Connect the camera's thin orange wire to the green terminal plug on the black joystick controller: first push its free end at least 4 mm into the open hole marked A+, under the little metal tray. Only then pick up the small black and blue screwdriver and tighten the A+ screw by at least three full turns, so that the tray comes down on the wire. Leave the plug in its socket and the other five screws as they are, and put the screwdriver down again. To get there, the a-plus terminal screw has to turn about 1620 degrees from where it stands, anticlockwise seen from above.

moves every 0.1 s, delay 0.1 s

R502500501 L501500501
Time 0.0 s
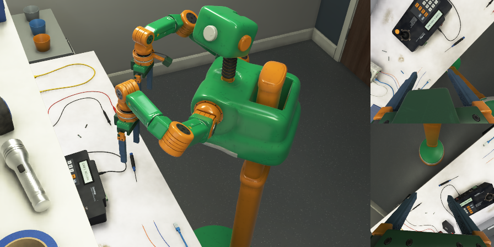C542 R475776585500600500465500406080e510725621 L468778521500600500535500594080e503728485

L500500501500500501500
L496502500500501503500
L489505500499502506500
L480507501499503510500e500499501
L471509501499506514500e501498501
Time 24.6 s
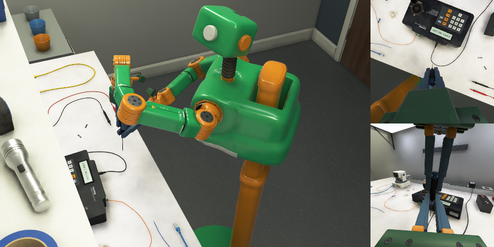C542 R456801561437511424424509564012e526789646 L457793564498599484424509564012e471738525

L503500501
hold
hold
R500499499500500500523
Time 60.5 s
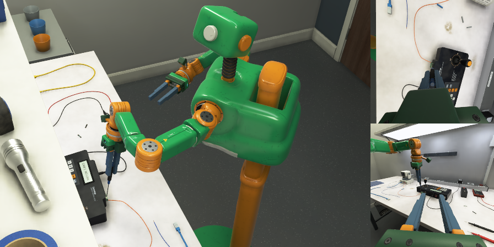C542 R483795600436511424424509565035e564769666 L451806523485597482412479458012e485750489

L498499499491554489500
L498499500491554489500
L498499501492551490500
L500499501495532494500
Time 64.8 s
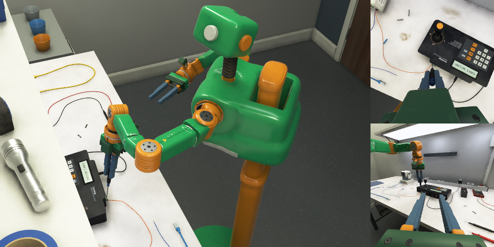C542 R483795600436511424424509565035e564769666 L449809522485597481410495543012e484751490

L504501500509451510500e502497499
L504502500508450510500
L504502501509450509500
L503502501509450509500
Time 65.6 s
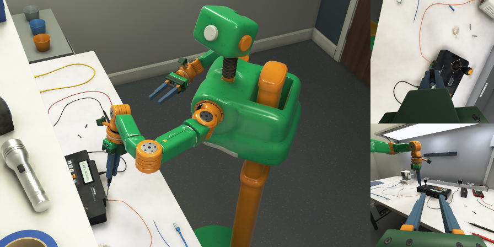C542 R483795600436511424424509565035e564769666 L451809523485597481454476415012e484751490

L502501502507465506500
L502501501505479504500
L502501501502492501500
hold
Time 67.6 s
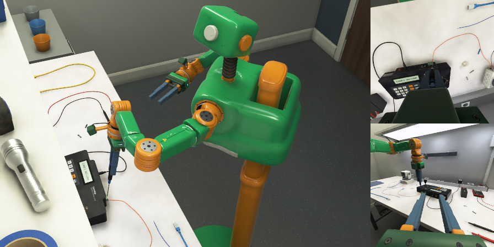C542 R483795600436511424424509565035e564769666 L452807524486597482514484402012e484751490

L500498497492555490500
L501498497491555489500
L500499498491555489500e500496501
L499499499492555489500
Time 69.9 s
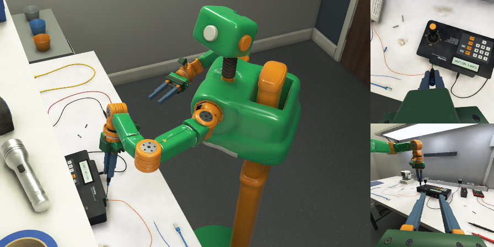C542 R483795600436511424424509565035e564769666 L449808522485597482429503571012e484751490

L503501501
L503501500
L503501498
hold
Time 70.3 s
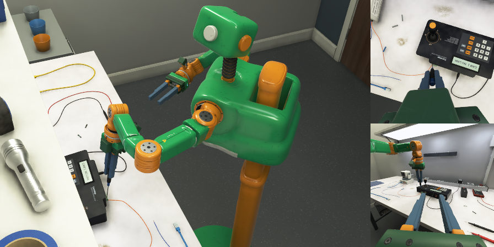C542 R483795600436511424424509565035e564769666 L449809523484597482429502571012e484751490

L502500499500498499500
L501500500500497499500
L500500501
L500501501500498500500e497496504
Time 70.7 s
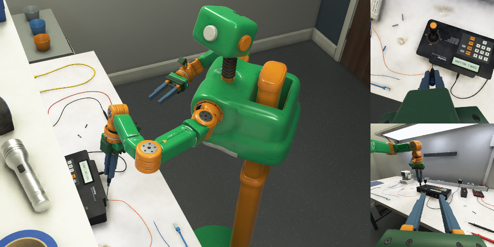C542 R483795600436511424424509565035e564769666 L449809523485597482428502569012e484751490

L500501502501498500500
L499501502501498500500
L500501501501497500500
L501501500502496501500
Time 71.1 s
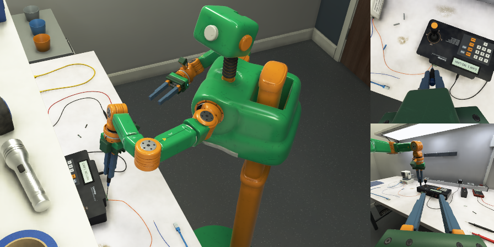C542 R483795600436511424424508565035e564769666 L449809523486597481426502567012e483750491

L503501499502495502500
L503501499503487503500
L503501499505476504500
L503501499506464507500
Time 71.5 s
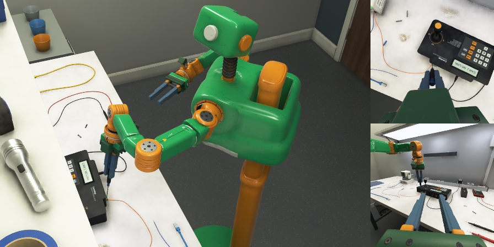C542 R483795600436511424424509565035e564769666 L449809522485597482416497555012e484751490

L504501500507455509500
L504501500509450509500
L503501500509449510500
L504502501509449510500
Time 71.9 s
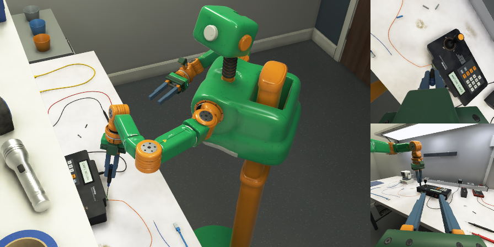C542 R483795600436511424424509565035e564769666 L450809522485597481402483491012e484752490

L503502501509449510500e500499501
L503502502509450509500
L503502502509450509500
L503502502509449510500
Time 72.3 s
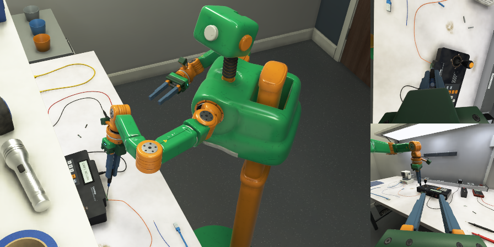C542 R483795600436511424424509565035e564769666 L451809523485597481438476425012e484751490

L502502503509449510500
L501501503509450509500
L501501503509451509500
L501501503508455509500e500498500
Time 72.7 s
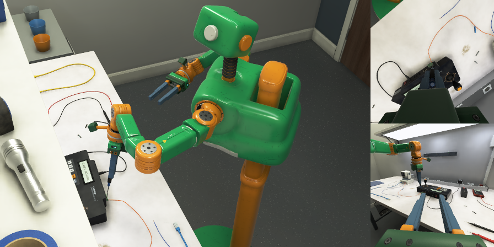C542 R483795600436511424424509565035e564769666 L451809524485597481509483402012e484752490

L501501502506464507500
L501498502504479504500
L502495501501496500500
L503492500497521495500
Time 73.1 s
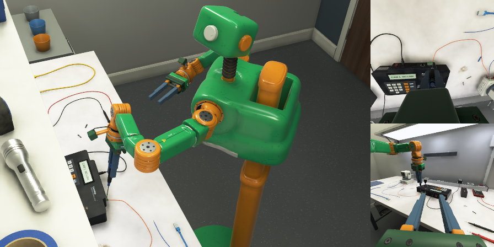C542 R483795600436511424424509565035e564769666 L451809524485597481551491414012e483751491

L503493499494542492500
L502496498492552490500
L501499498492554490500
L500499497492554489500
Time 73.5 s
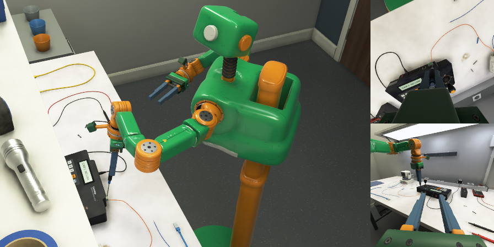C542 R483795600436511424424509565035e564769666 L452807524485597482491480402012e484751490

L499499497491554489500e501497499
L499499498491554489500
L499499499492554490500
L499498499492555489500
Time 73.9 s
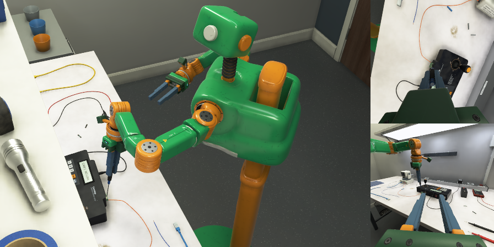C542 R483795600436511424424509565035e564769666 L451807523486597482422477442012e484751490

L499498499492555489500
L499499499491554489500
L499499500492551490500
L499499501495532494500
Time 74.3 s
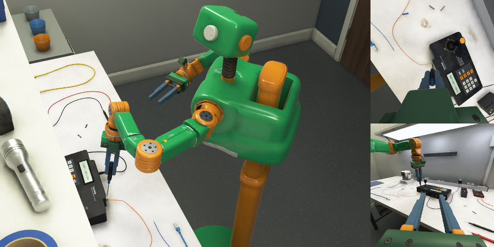C542 R483795600436511424424509565035e564769666 L450806523486597482402489519012e484751490

L500500500498512498500
hold
hold
L501500501497522496500e500495501
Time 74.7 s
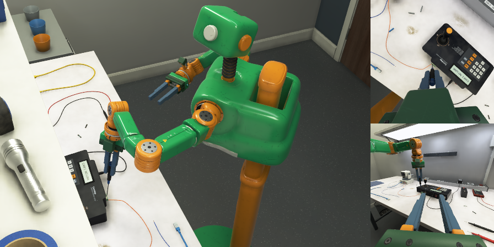C542 R483795600436511424424509565035e564769666 L450806523485597482408493538012e484751490

L500499502493544491500
L499499502492551490500
L499499502493546491500
L500500501496529494500
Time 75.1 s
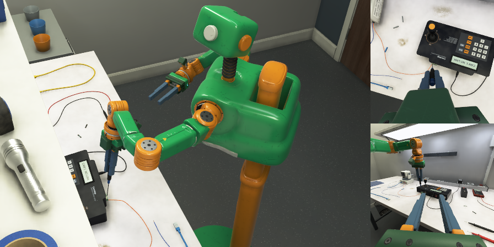C542 R483795600436511424424509565035e564769666 L449806523485597482444507583012e484750491

L501500500498511498500
hold
L501499500500500500500
hold
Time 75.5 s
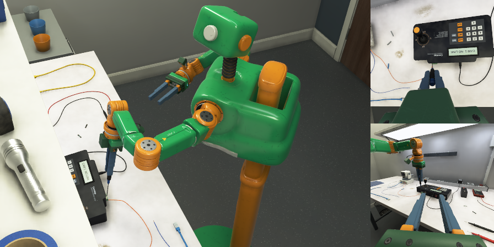C542 R483795600436511424424509565035e564769666 L449806524485597482460511591012e483750491

hold
hold
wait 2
L500504499499505499500
L499507498499509498500
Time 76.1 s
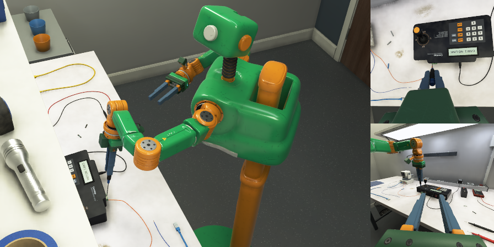C542 R483795600436511424424509565035e564769666 L449806524485597482463512592012e483750491

L499506498499506499500
L501503499
L503502501
L503501501
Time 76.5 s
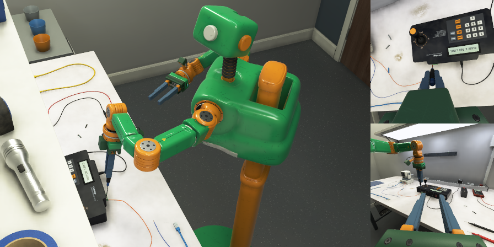C542 R483795600436511424424509565035e564769666 L449808523485597482468513594012e483750491

L502501499
L502501497
hold
L501500499500498499500
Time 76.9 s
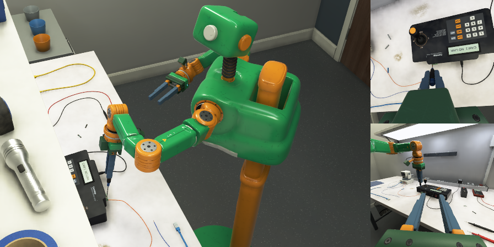C542 R483795600436511424424509565035e564769666 L449809523485597482468512594012e484751490

L501501500
L501501501500498500500
L501501502500498500500
L500501502501497500500
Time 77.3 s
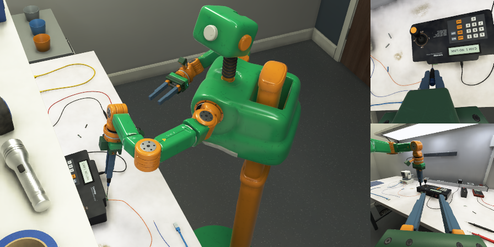C542 R483795600436511424424508565035e564769666 L449809523485597481465513593012e483750491

L500501502501497500500
L501501502501498501500
L501501500502497501500
L501501498503494501500
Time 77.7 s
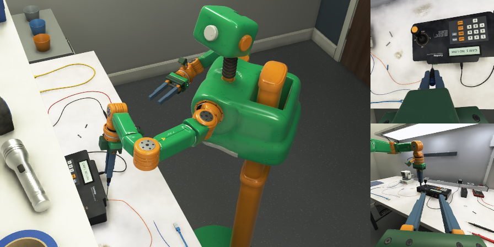C542 R483795600436511424424509565035e564769666 L449809523485597481460512591012e483751491

L502501498503486502500
L502501499504476505500
L503501499506464507500
L503501498508455508500
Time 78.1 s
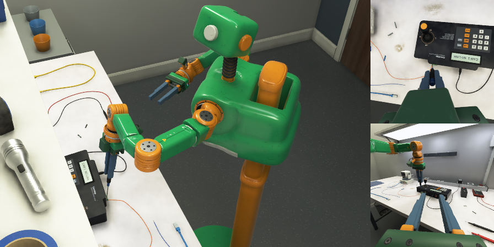C542 R483795600436511424424509565035e564769666 L449809523485597481432503573012e484751490

L503501498508451509500
L504501499508450509500
L504502500508450510500e502498498
L504502500508450510500
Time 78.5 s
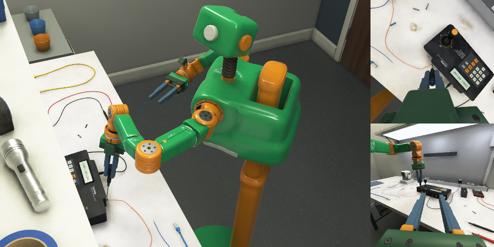C542 R483795600436511424424509565035e564769666 L450809522485597481401486509012e484751490

L504502500509450509500
L503502500509450509500
L503502501509450509500
L503502502508450510500
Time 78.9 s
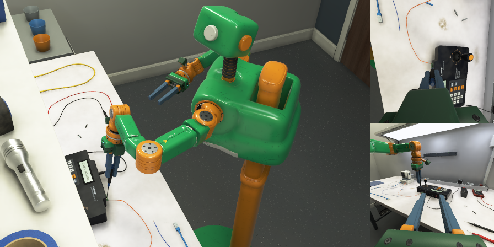C542 R483795600436511424424509565035e564769666 L451809523485597481424477440012e484752490

L503502502508450510500
L502502502509451509500
L502501502508456508500
L502502502507464507500e500497501
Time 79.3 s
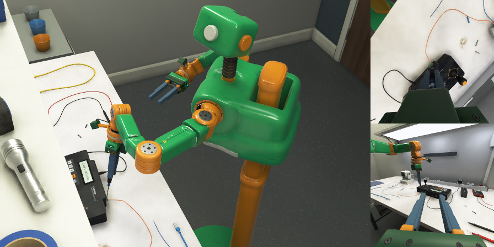C542 R483795600436511424424509565035e564769666 L451809523485597481484479404012e484752490

L502501501504479504500
hold
hold
hold
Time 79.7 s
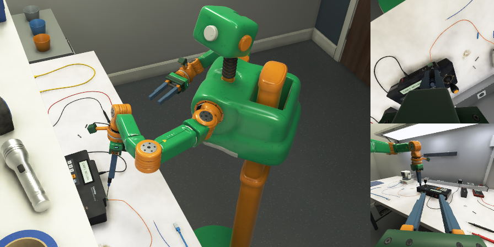C542 R483795600436511424424509565035e564769666 L451809524485597481503482402012e484751490

L501501501504481503500
L501501502507462507500
L501502503508454509500
L500501503508454509500
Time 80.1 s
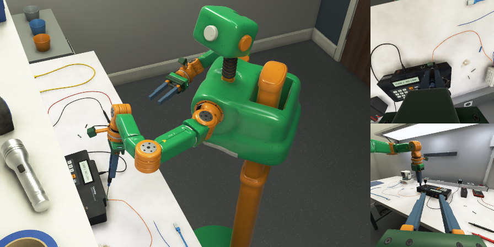C542 R483795600436511424424509565035e564769666 L451809524485597481546490412012e484752490

L500501502507459507500
L500501502506466506500
L501498501504480504500
L502495501502496500500
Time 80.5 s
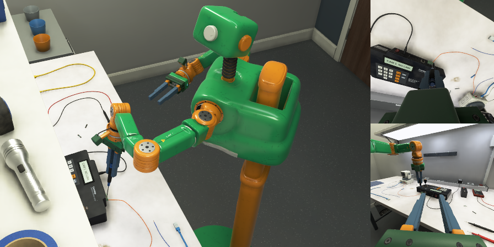C542 R483795600436511424424509565035e564769666 L451809525485597481582501443012e483752491

L503493501498521495500
L504494500493543492500
L503496499491552490500
L502498498492554489500e501496500
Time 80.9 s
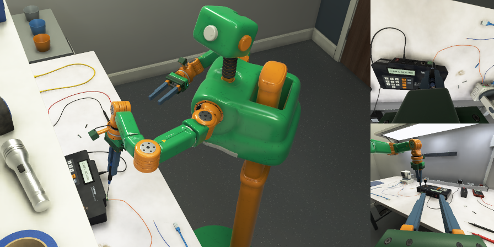C542 R483795600436511424424509565035e564769666 L452807525485597481544489411012e483752491

L501499497492555489500
L501499497492555490500
L501499497491555490500
L500499497491554489500
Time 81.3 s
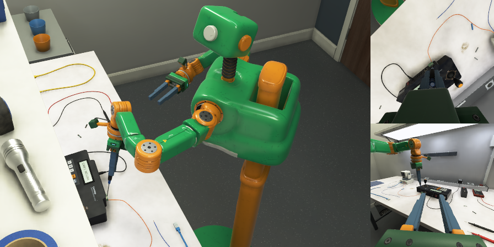C542 R483795600436511424424509565035e564769666 L452807524485597482463477410012e484751490

L499499498492554489500
L499499499492555489500
L499498499491555489500
L499498499491555489500e499495502
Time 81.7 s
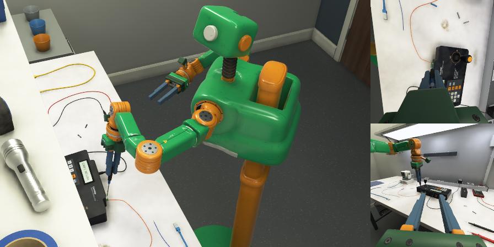C542 R483795600436511424424509565035e564769666 L451806523485597482407480468012e484751490

L498499500492555489500
L498499500492554489500
L499499500492552490500
L499499501492547491500
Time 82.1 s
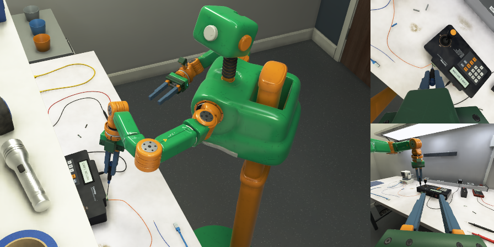C542 R483795600436511424424509565035e564769666 L450806523485597482411495546012e484750490

L500500501495529494500
L501500500498511498500
hold
hold
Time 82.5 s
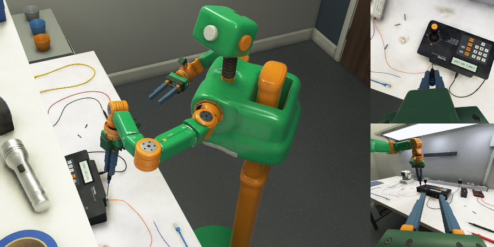C542 R483795600436511424424509565035e564769666 L450806523485597482426502568012e484750490

hold
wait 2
L500503499500499500500
L499506498501498500500
L499506498501498501500
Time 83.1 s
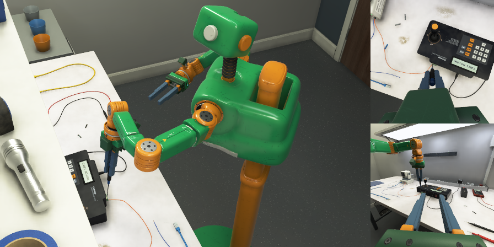C542 R483795600436511424424509565035e564769666 L449807523486597482425502567012e484751490

L501504500
hold
L503501501
L503501500
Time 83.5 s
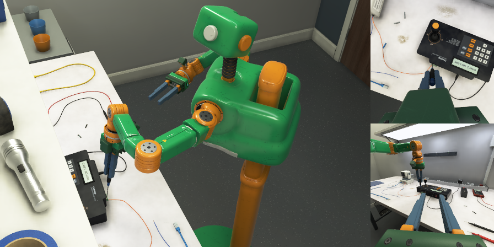C542 R483795600436511424424509565035e564769666 L449808523485597482425500566012e484751490

L503501499
L502500499501499499500
L502500499501498499500
L501501500500497499500
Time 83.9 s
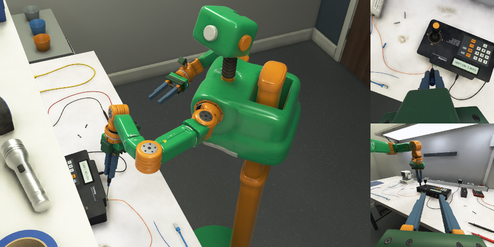C542 R483795600436511424424509565035e564769666 L449809522484597482424500565012e485751489

L500501501500497499500
L500501502500498500500
L499501502501498500500
L499501501502498500500
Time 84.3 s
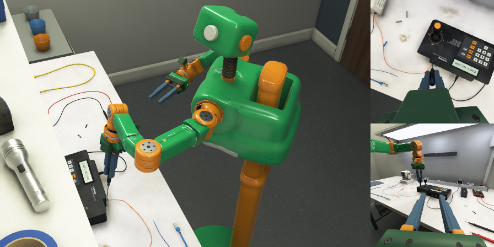C542 R483795600436511424424508565035e564769666 L449809523485597481422500562012e483751491

L500501501502498500500
L501501501501497501500
L502501500501495502500
L503501499503486503500
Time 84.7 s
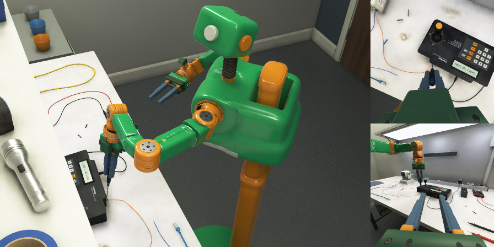C542 R483795600436511424424509565035e564769666 L449809523485597481418499558012e483751490

L503501499505476505500
L503501499507464507500
L503502500508454509500
L504502500508450509500
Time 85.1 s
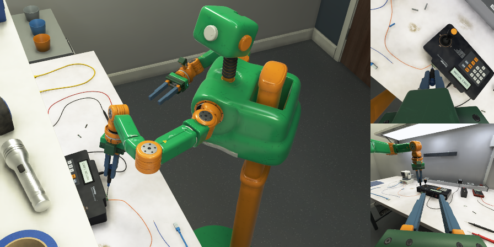C542 R483795600436511424424508565035e564769666 L450809522485597481402487511012e484752490

L504502501509449509500e502498498
L503502501509449510500
L503502502509449510500
L503502502509449510500
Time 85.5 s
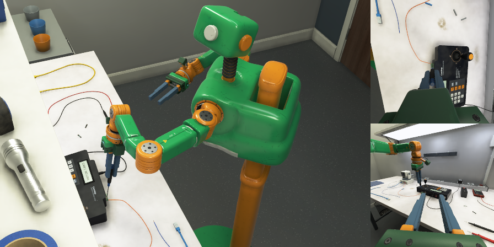C542 R483795600436511424424508565035e564769666 L451809523485597481423476441012e484752490

L503502502509449510500
L502502503509449510500
L502502503509449510500
L501502503509449510500
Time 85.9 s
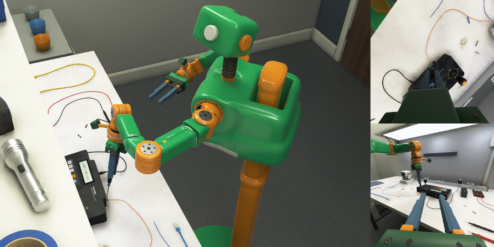C542 R483795600436511424424509565035e564769666 L451809524485597481488479403012e484752490

L501501503509450509500e500498500
L500501502508456508500
L501501502507463507500
L501498502504478504500
